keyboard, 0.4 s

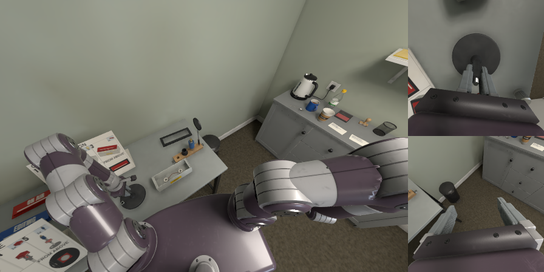R 391 607 243, 19 64 74, 98 -10 -16, 94. L -447 826 230, 0 100 1, 22 1 -98, 19. Base. Camera 919, 0 79 61, 100 0 0

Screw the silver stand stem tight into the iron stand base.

L> e45 x19
